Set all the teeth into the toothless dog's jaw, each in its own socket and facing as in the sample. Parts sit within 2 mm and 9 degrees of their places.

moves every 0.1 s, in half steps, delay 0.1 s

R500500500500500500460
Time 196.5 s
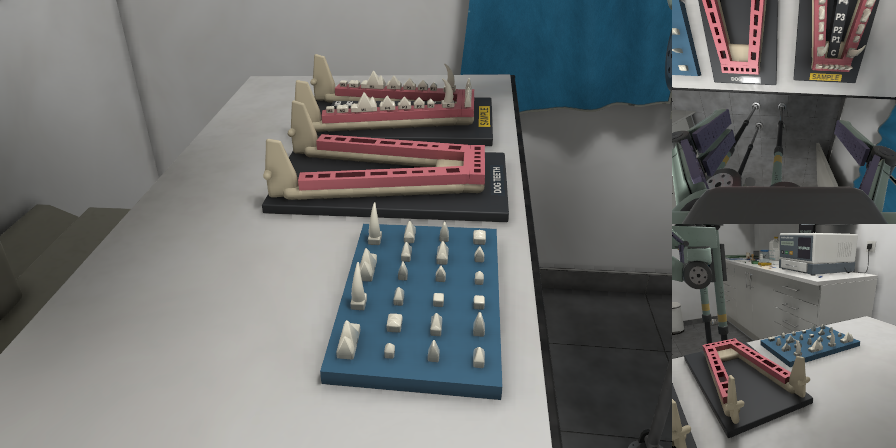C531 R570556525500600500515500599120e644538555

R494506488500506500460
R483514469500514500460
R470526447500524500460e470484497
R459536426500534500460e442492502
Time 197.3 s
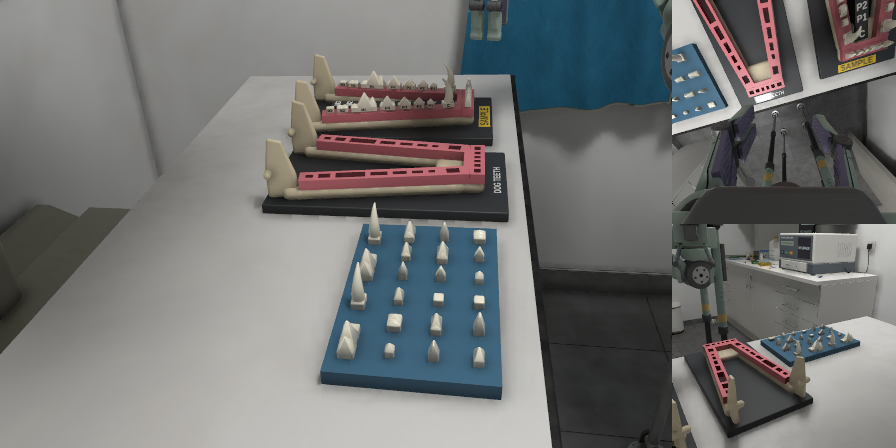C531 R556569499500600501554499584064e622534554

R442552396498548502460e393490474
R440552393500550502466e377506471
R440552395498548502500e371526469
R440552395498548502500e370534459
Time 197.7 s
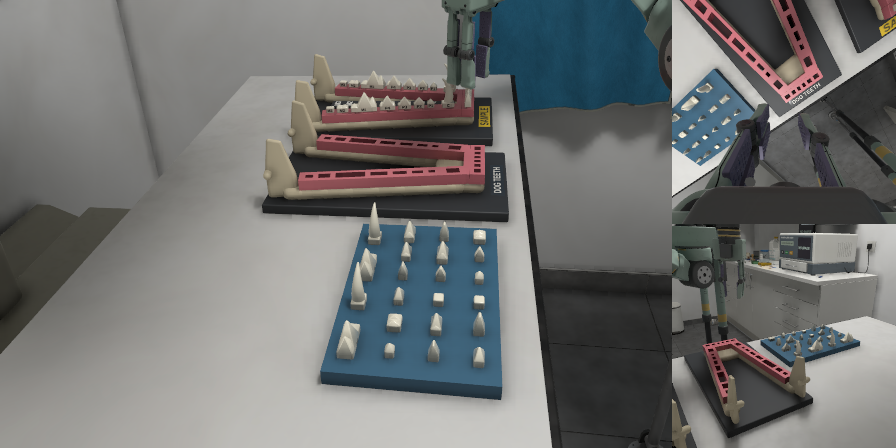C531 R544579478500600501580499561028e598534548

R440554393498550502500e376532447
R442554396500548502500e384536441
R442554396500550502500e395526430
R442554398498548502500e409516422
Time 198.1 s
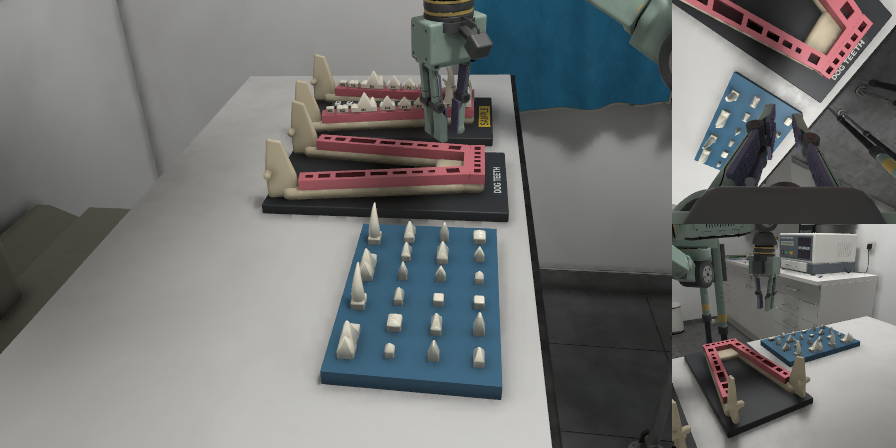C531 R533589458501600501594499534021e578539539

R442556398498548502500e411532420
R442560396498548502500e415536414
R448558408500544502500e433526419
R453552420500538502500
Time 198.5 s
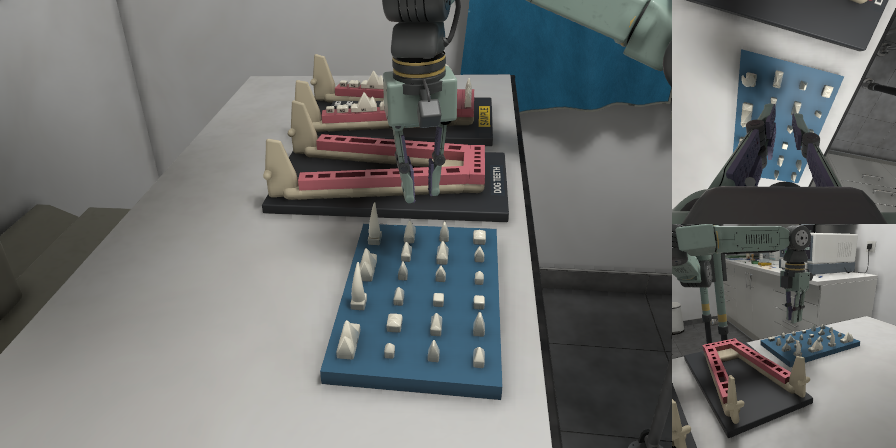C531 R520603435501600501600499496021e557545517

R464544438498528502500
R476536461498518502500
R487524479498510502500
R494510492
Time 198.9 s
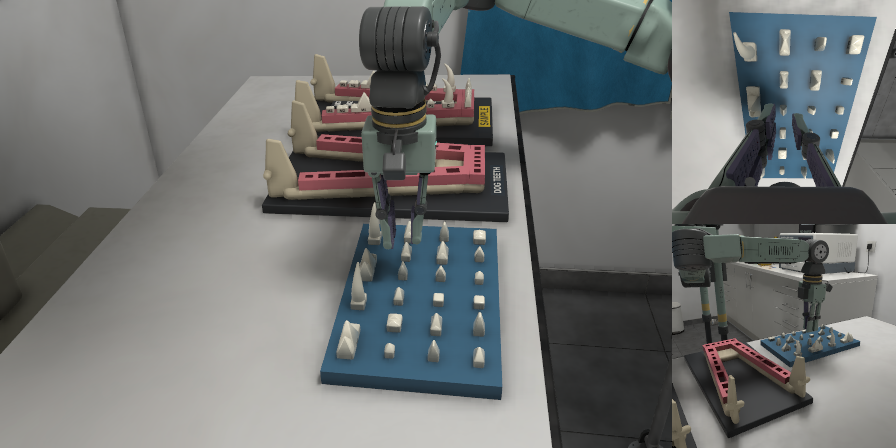C531 R515610426501600500598499482021e551548509

R498502500500502502500
hold
hold
R500510500
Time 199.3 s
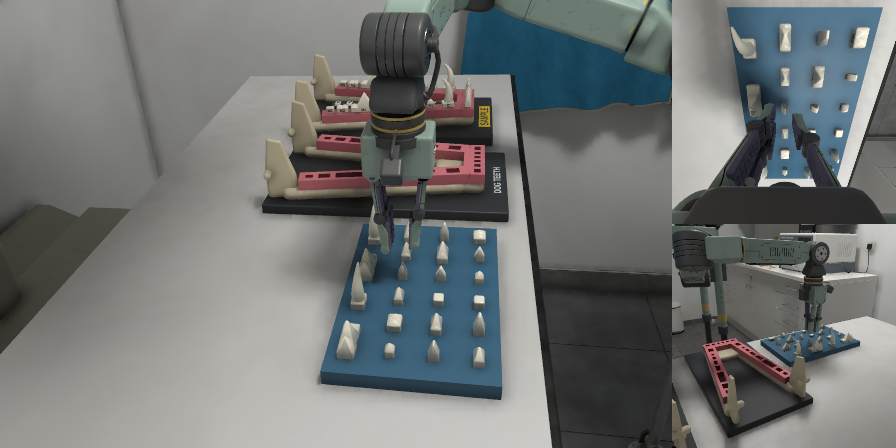C531 R515611426500600500598500481021e551548509

R502528500
R502542500
R500544500
R500538500
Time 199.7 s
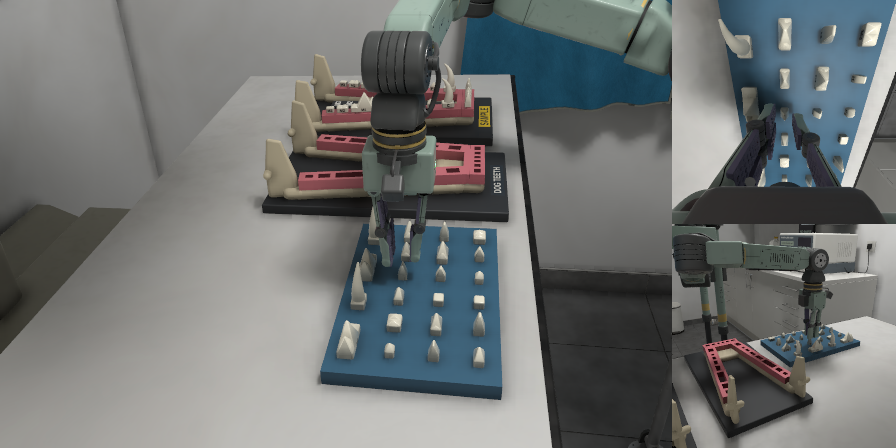C531 R515618426500600500598500481021e550551509

R500530500
R500522500
R500514500500500500488
hold
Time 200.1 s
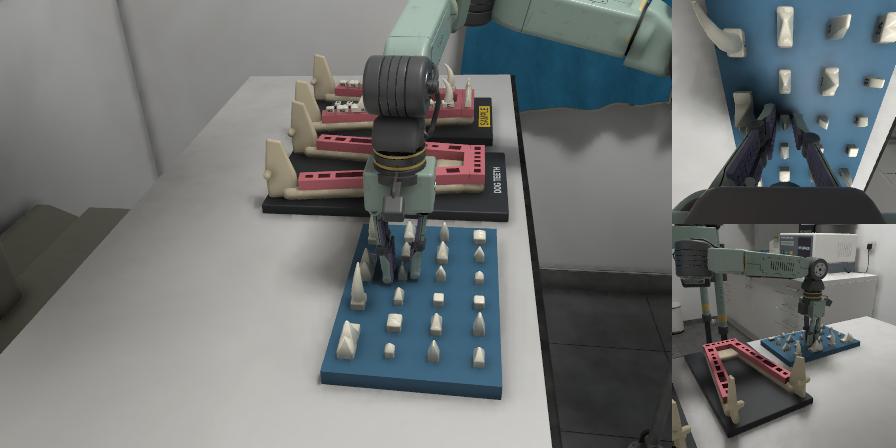C531 R515623426500600500598500481021e549554509

hold
R500500500
hold
R500500500500500500496
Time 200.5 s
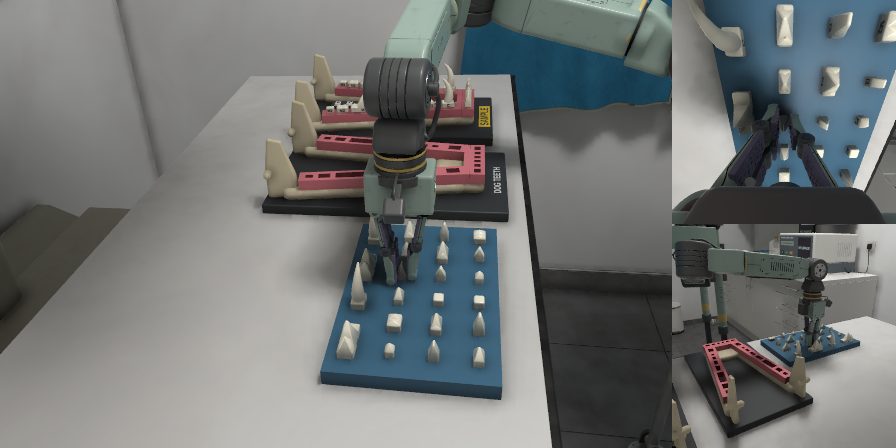C531 R515623426500600500598500481012e549554509

R500500500500500500496
R500490500
R500472500
R502448504
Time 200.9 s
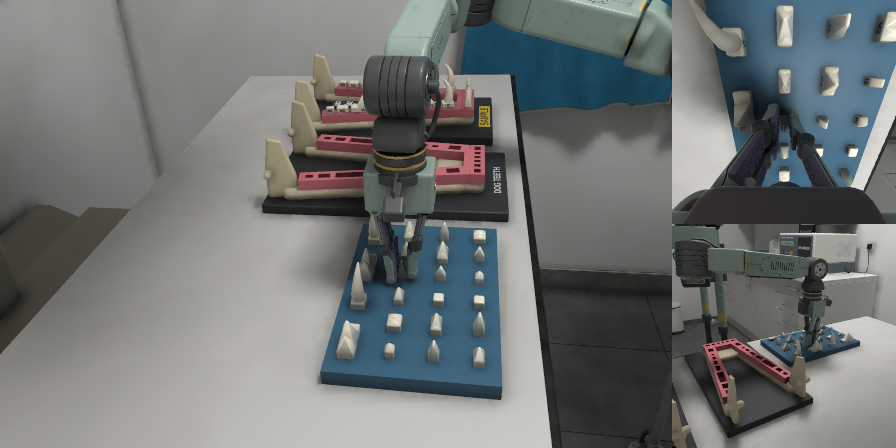C531 R515620426500600500598500481012e550553509

R504426508
R519426535
R539446576
R556468610
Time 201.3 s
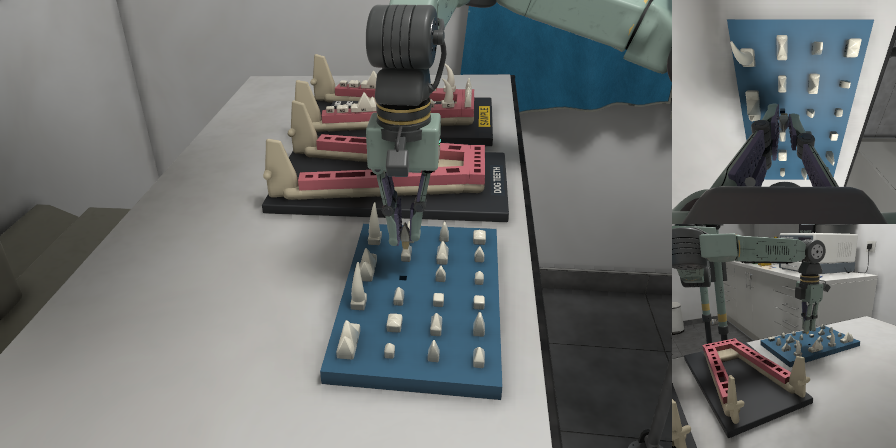C531 R519607433499600500598501481012e556546516

R561480621
R563488621
R561492617
R563496619
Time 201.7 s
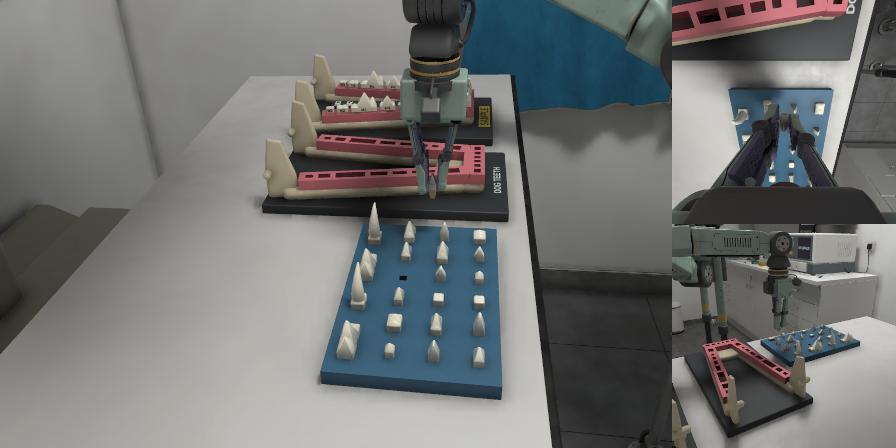C531 R532603457499600500598501481012e574545538

R563498621
R561500619
R561504617
R558508608
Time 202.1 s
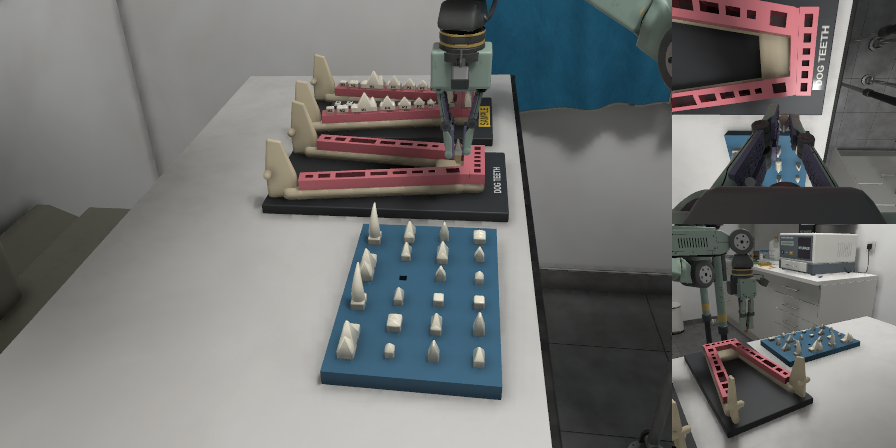C531 R544603482499600500598501481012e599549554

R550512598
R537516574
R526522549
R513518525
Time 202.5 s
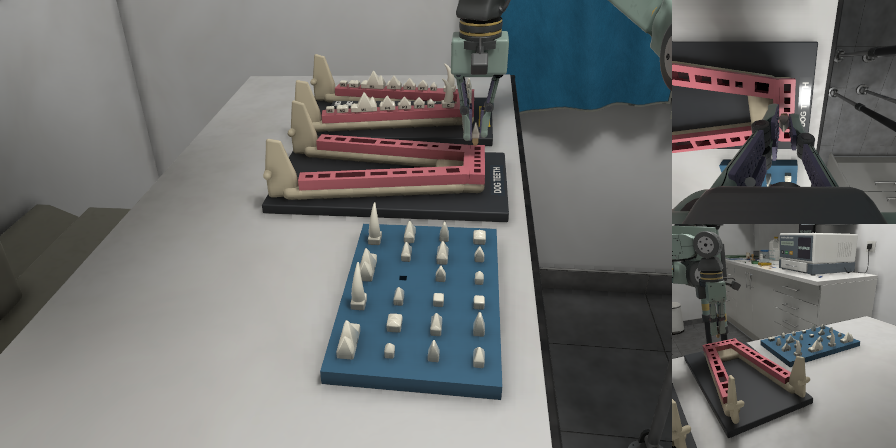C531 R553606498500600500598500481012e618555561

hold
hold
R500502500
R500514502
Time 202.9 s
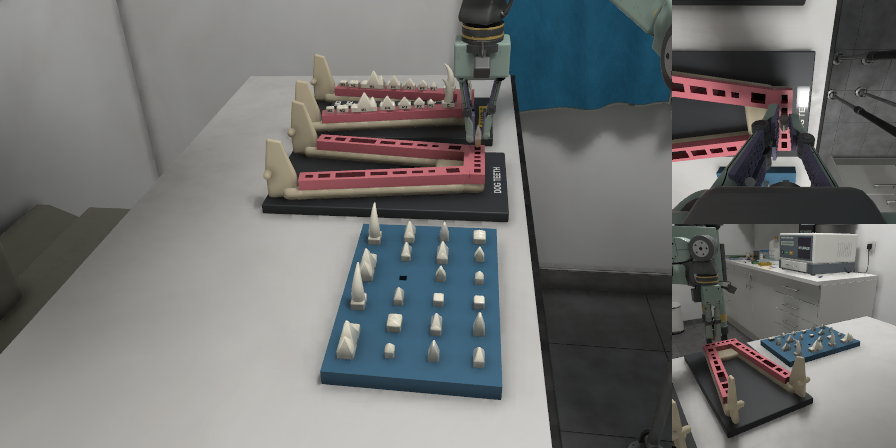C531 R554607499500600500598500481012e619555561

R500528502
R500528500
R500522500
R502516500
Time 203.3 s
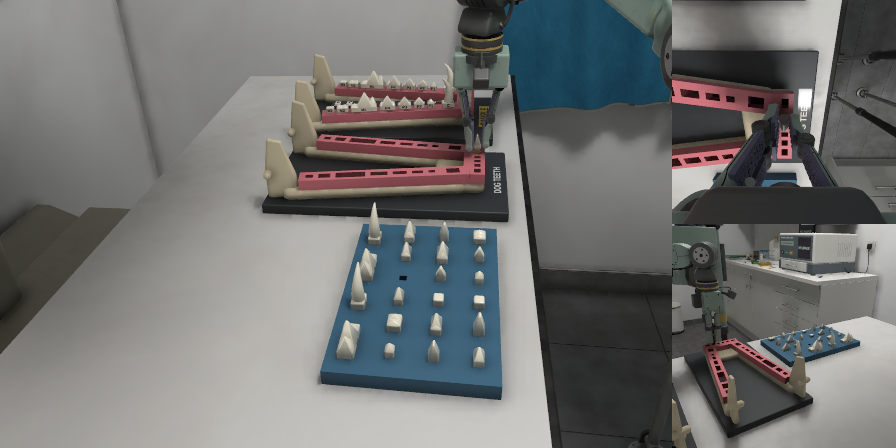C531 R553612499500600500598500481012e619557561

R500512500
R500506500
hold
hold
R500502500500500500510
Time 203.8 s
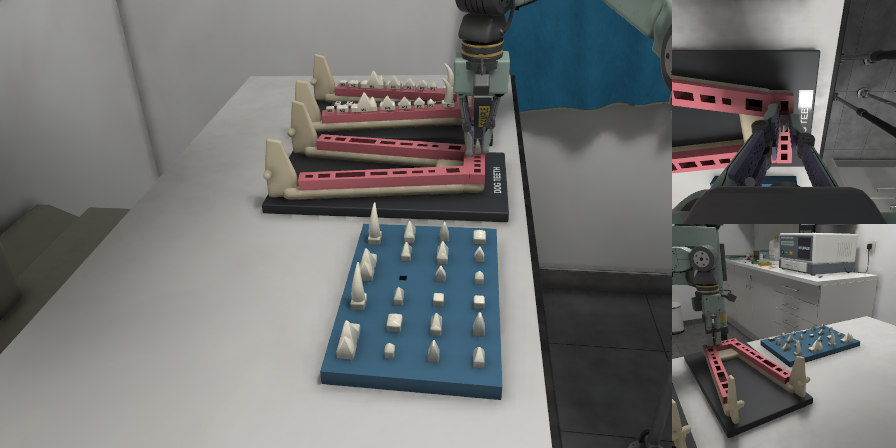C531 R554614499500600500598500481012e619559562

hold
hold
hold
R500486500
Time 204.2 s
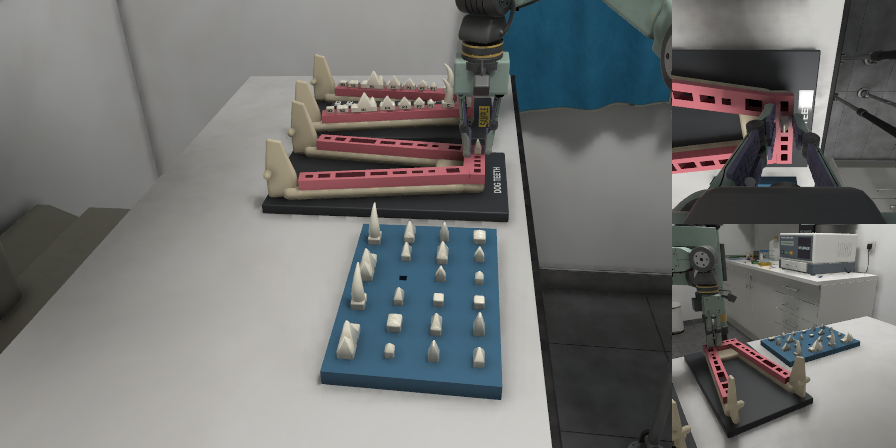C531 R554614499500600500598500481022e619559562

R500464500
R495444484
R488436457
R477448423
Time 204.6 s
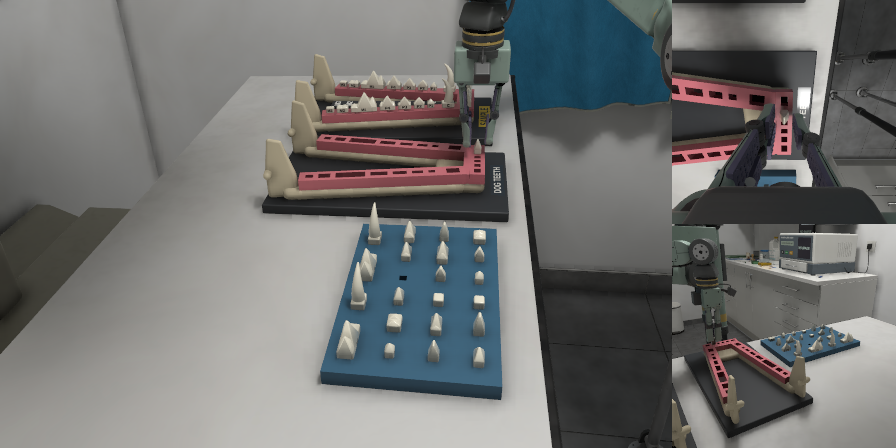C531 R553606497500600500598500481022e615553560

R468472395
R465492376
R463500370
R461504368
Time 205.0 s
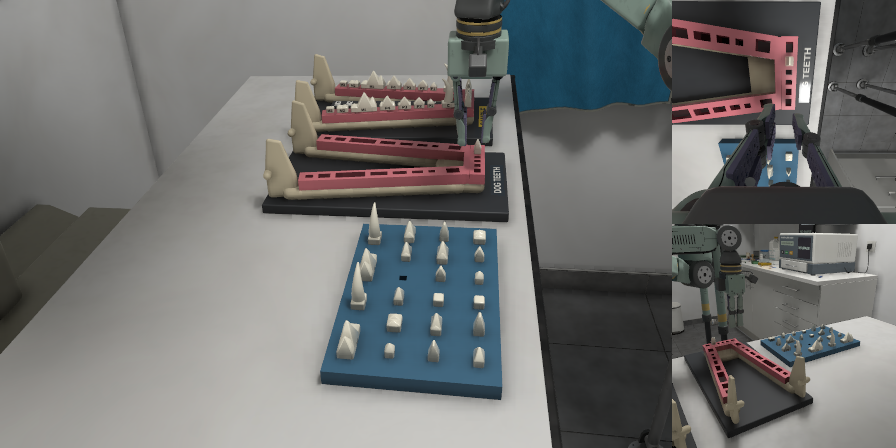C531 R547601475500600501598500481022e591544549

R463508372e383486417
R463512372e379520413
R461514372e388528405
R461516370
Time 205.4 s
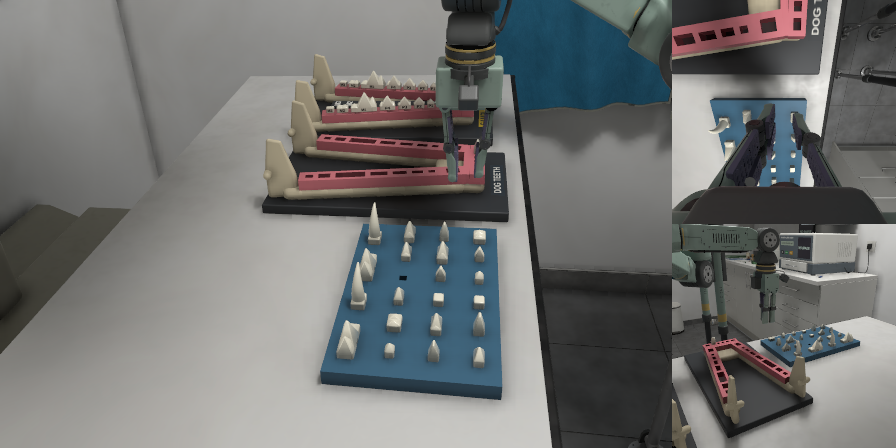C531 R539602448500600501598500481022e566545530

R463518370
R463520370
R461522372
R461524372
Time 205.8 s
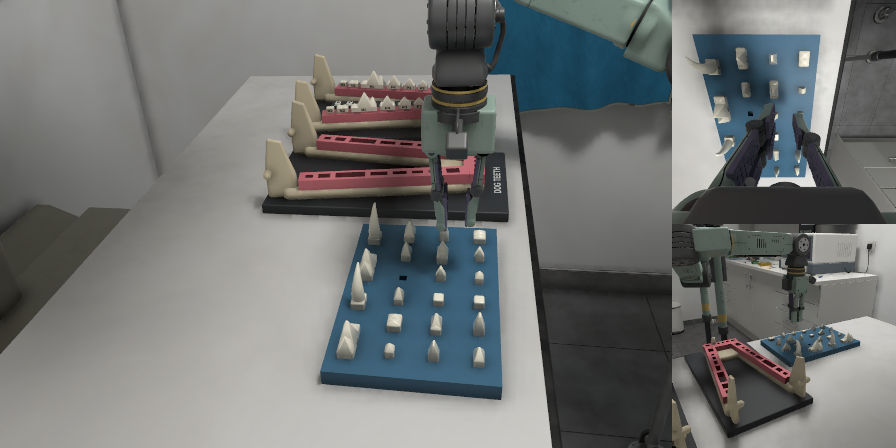C531 R531606421501600501598500481022e551545505

R461526376
R463530380
R468530397
R475528425
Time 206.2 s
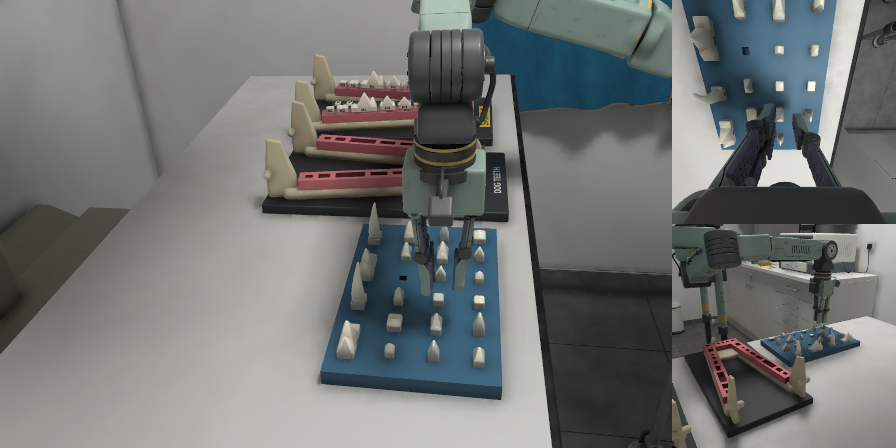C531 R524611396501600501598499481022e543549481

R482526449
R489522474
R494512490
hold
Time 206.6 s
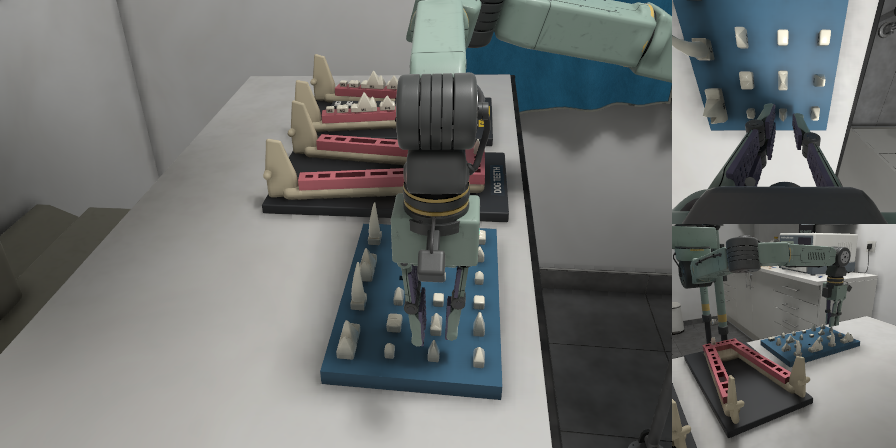C531 R521616386500600501598500481022e542552474

R498500502
hold
R498510500
R500524500
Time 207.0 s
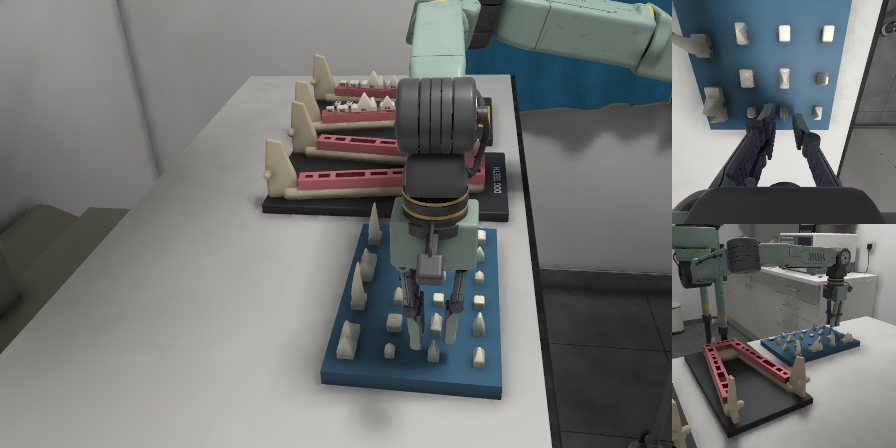C531 R520616386500600500598500481022e542552474

R500532500
R500530500
R500520500
R500512500
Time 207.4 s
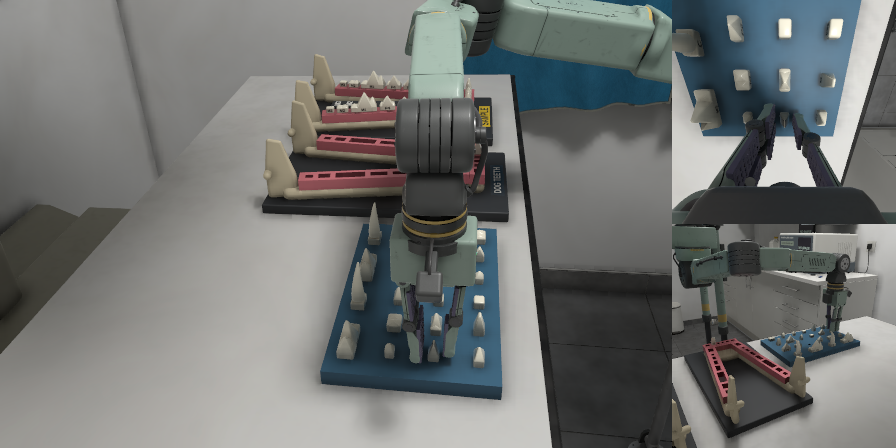C531 R520622386500600500598500481022e542555474

R500506500500500500487
hold
hold
hold
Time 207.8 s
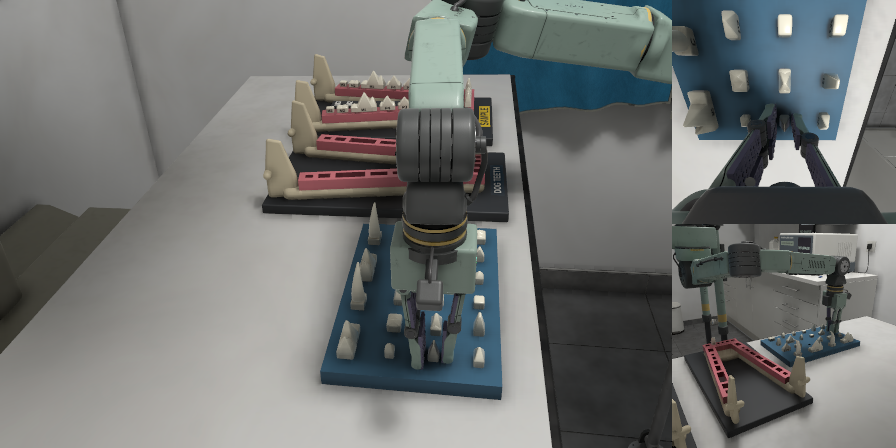C531 R520623386500600500598500481013e541555474

hold
hold
R500492502500500500496
R500476500
R500452502
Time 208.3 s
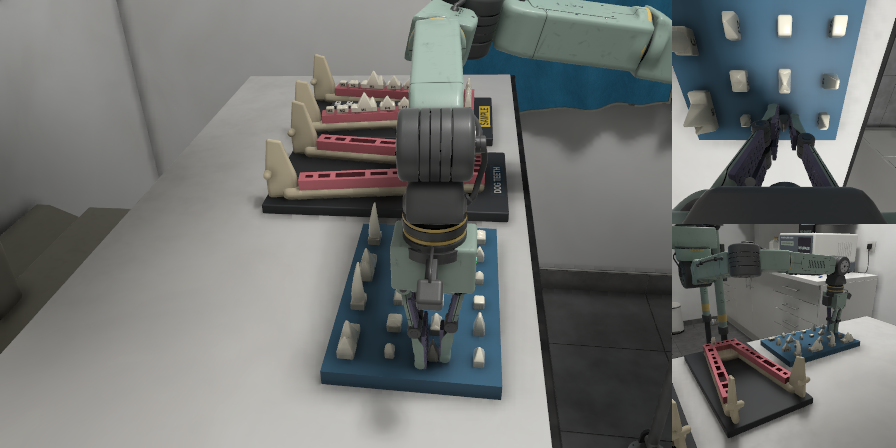C531 R520622386500600500598500481012e542554474

R500428504
R509424532
R523440575
R534464609
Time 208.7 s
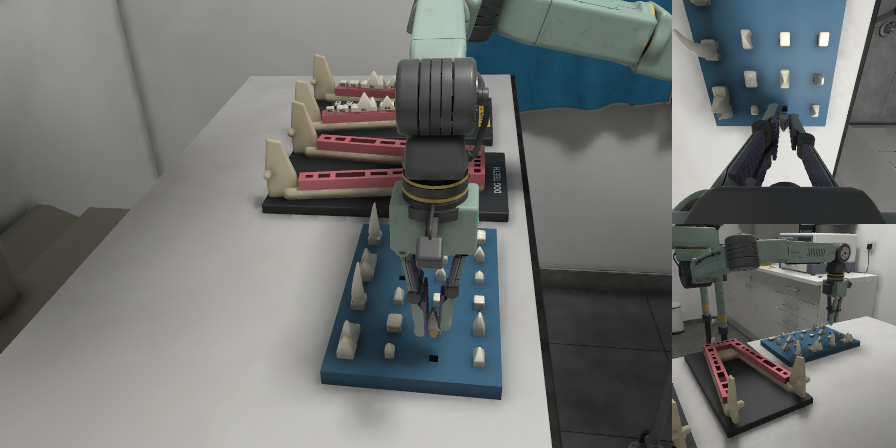C531 R521610389499600500598501481012e543549476

R535476620
R537482622
R537484622
R537488622
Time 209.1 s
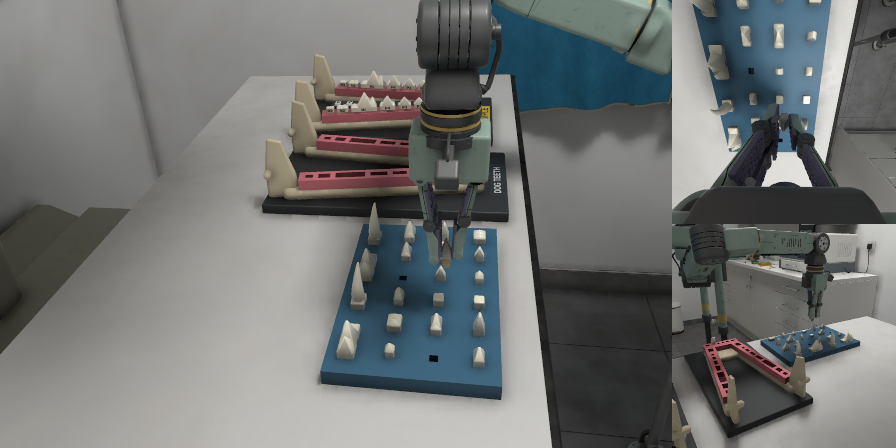C531 R529603415499600500598501481012e552543506

R539490624e559506615
R537492622
R537494624
R539494624
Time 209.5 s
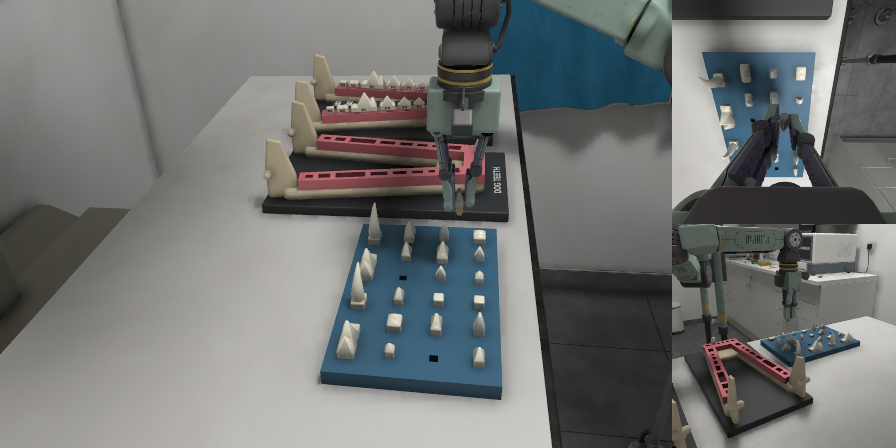C531 R537601441499600500598501481012e566544530

R539496624500500498500
R537498624
R537502622
R535506614
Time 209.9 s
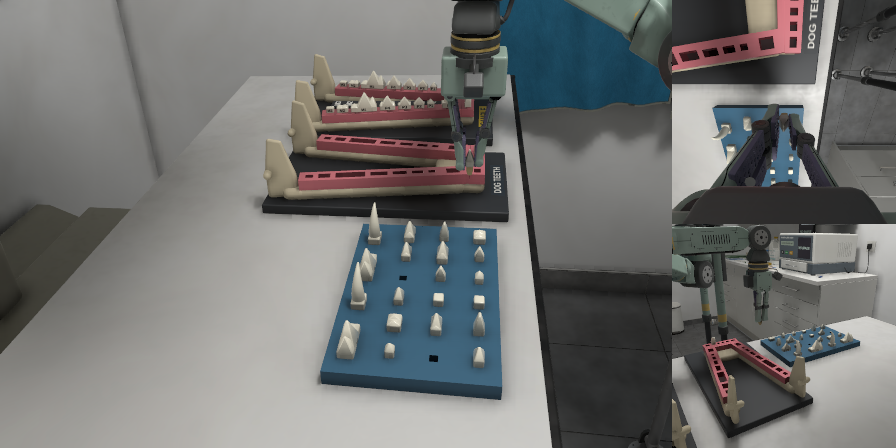C531 R545600466499600499598501481012e588549549

R532508603
R525512579
R516516553
R509514530
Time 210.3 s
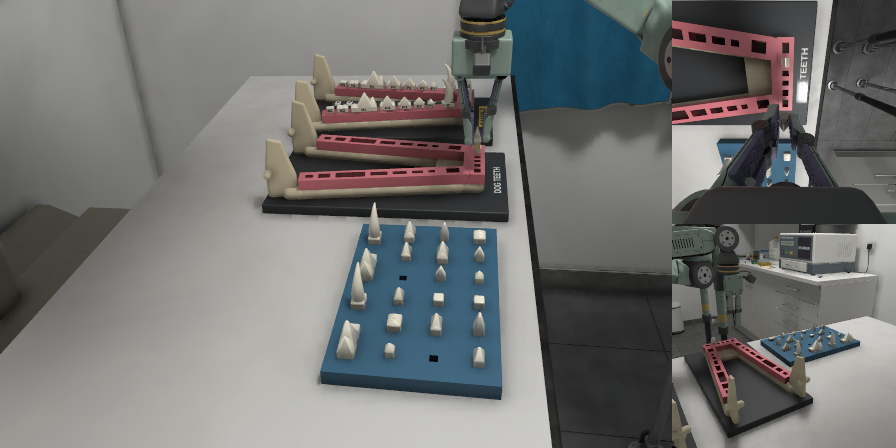C531 R551602485500600499598500481012e605555558

R503508514
hold
hold
hold
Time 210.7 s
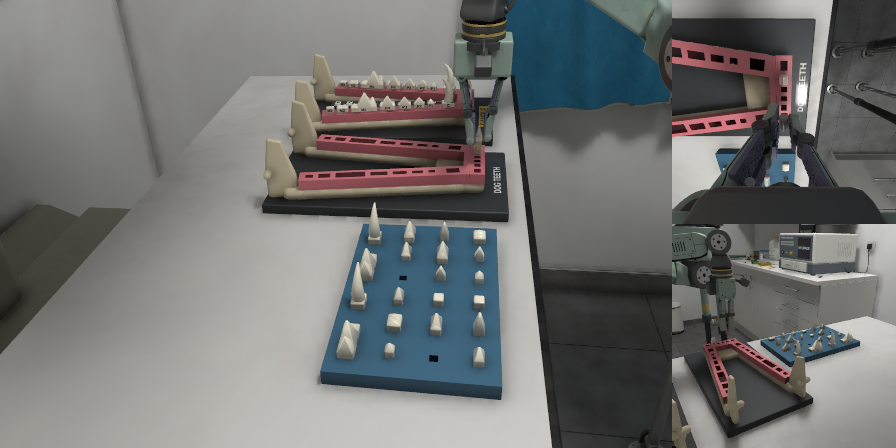C531 R552603488500600500598500481012e606556559

R498518498
R498534498
R498540498
R500534498
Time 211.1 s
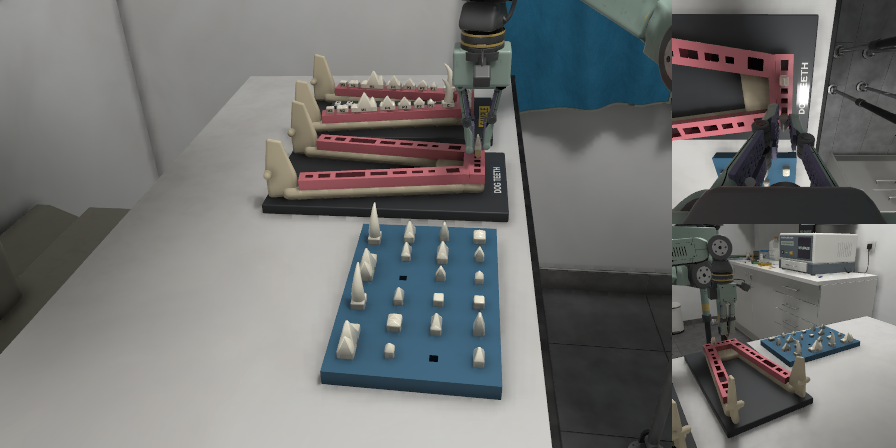C531 R551608488500600500598500481012e606558559

R500526498
R500520500
R500514500
R500512500
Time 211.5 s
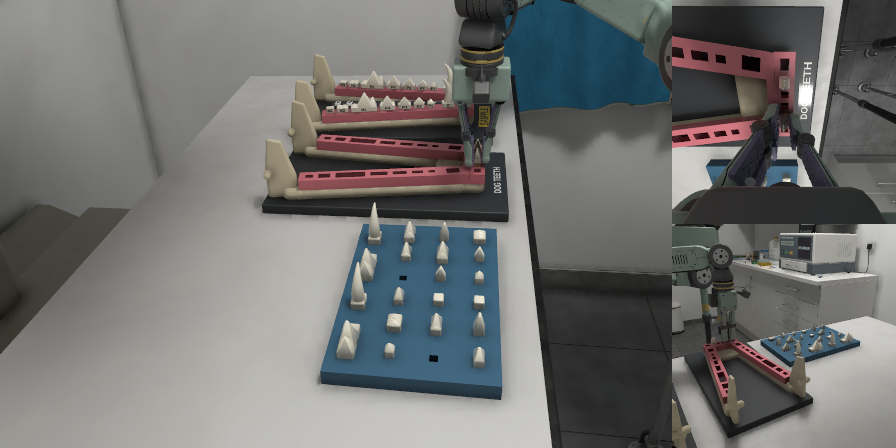C531 R551613488500600500598500481012e606561559

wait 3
R500502498500500500510
R500502500500500500509
hold
hold
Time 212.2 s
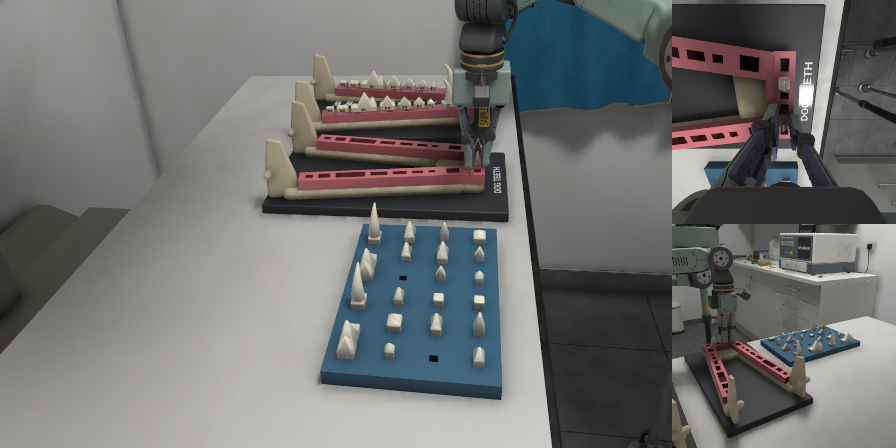C531 R551614488500600500598500481012e606561559

hold
hold
R500486498
R500466498
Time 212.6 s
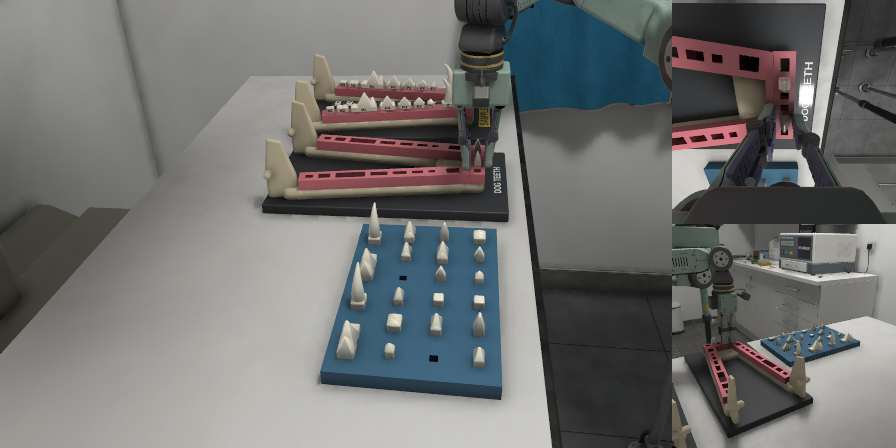C531 R551614488500600500598500481021e606561559

R497450484
R494444456
R487454423
R482474397
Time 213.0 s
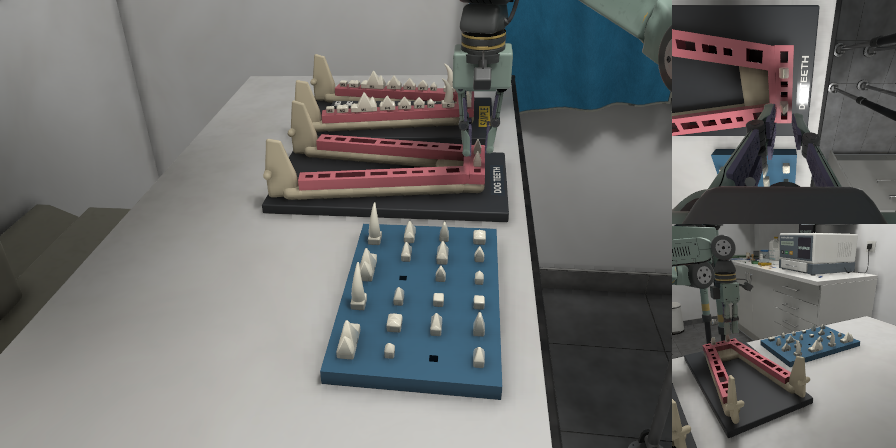C531 R550604481500600500598500481021e597553555

R481496383
R481508379
R481518379
R483526381
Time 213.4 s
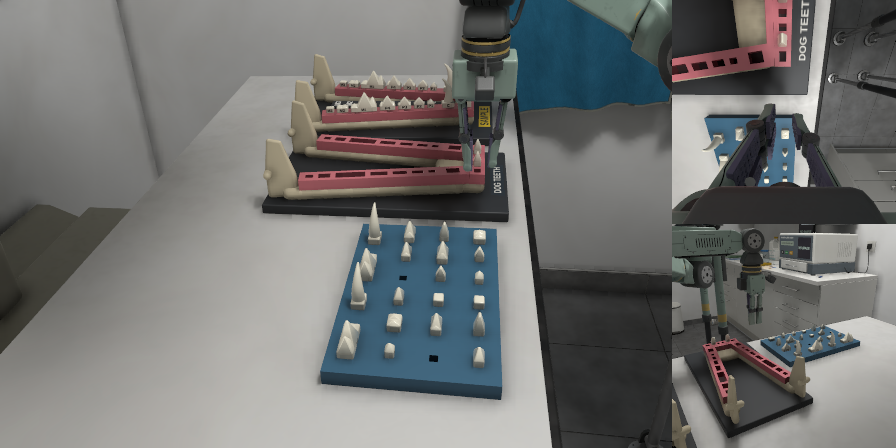C531 R546603457500600501598500481021e575546539

R484534393
R486538411
R489540435
R494538462
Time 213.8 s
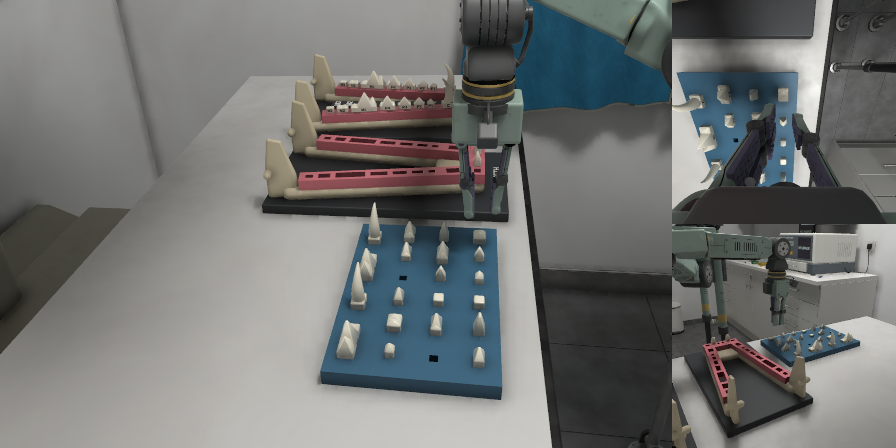C531 R543610437500600501598500481021e560546524

R495530482
R498514494
hold
hold
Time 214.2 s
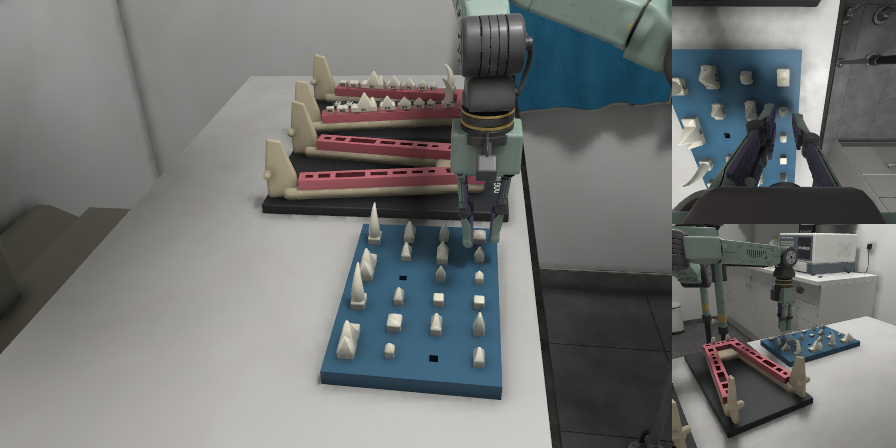C531 R543615433500600500598500481021e558548522

hold
R498518502
R498534502
R498538502
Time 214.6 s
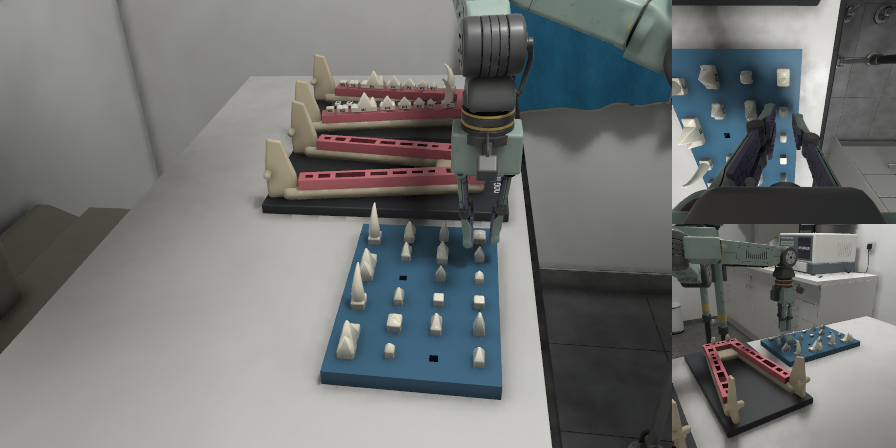C531 R542617433500600500598500481021e558549522

R498528500e494520502
R500520500
R500512500500500500488
hold
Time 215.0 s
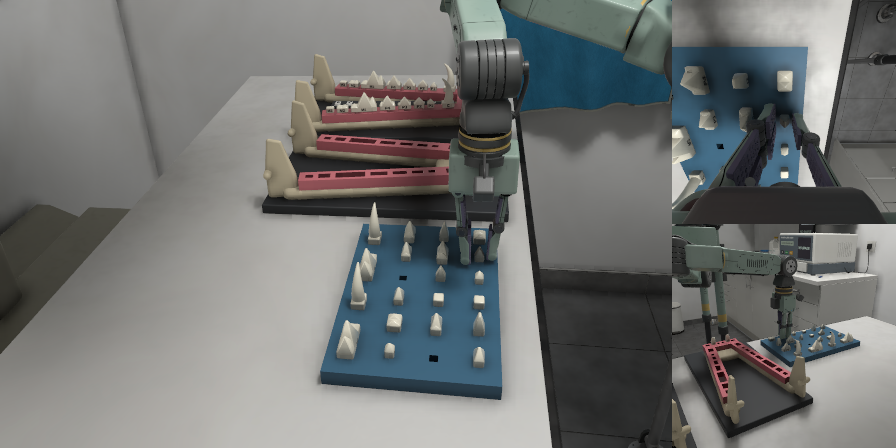C531 R542623433500600500598500481021e557552522

hold
hold
hold
hold
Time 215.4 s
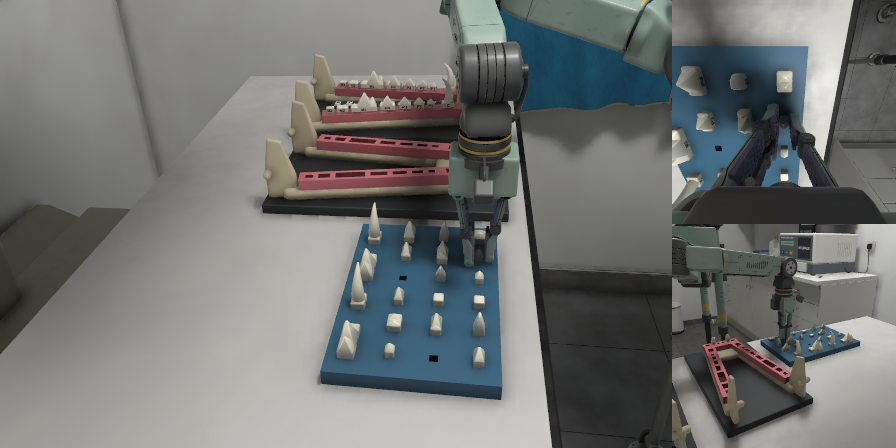C531 R542623433500600500598500481013e557552522

R500498500500500500496
R500484500500500500504
R500466500
R500440502
R502422510
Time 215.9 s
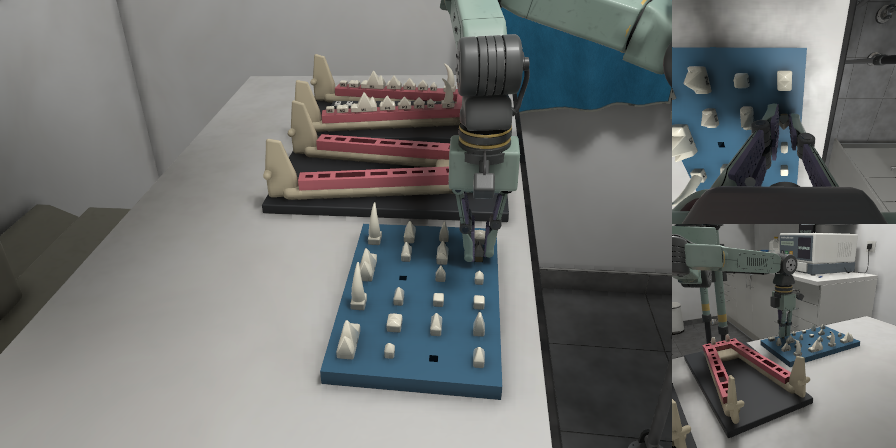C531 R542618433500600500598500481012e558549522

R508426548
R514444589
R519464615
R521474621
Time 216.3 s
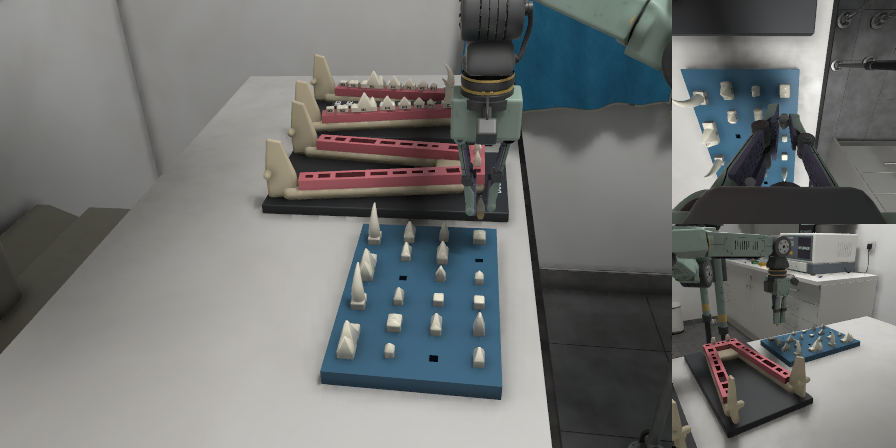C531 R544604445500600500598500481012e571546536

R521482621
R521486623
R521492625
R521496621
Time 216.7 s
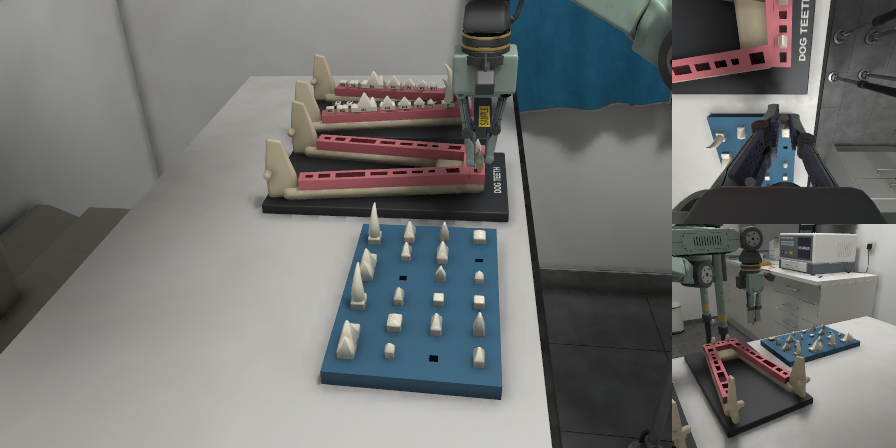C531 R549600471500600499598500481012e593551552

R520502609
R518508593e597502530
R511516567e573492517
R508518542
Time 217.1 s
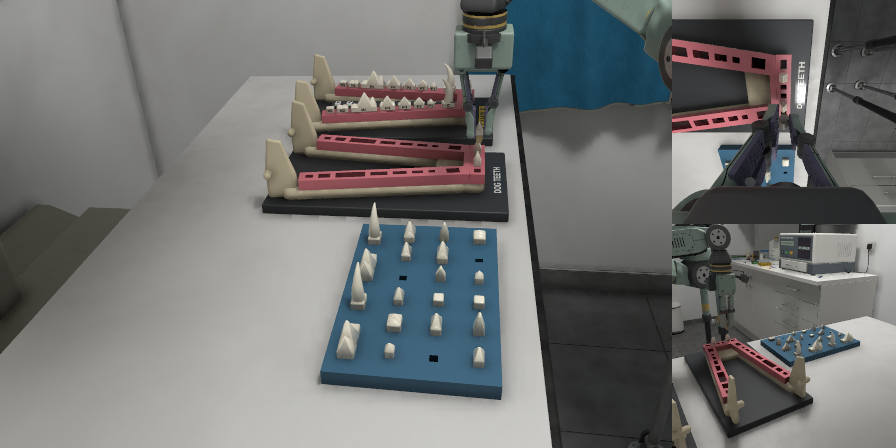C531 R552601492500600500598500481012e613553559

R503514518
hold
hold
hold
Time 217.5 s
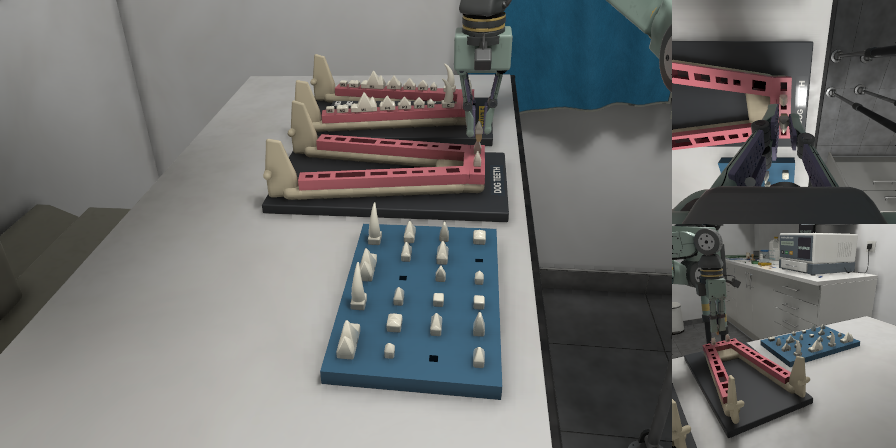C531 R553603495500600500598500481012e615554560

R498518500
R496534502
R496540502
R500536500
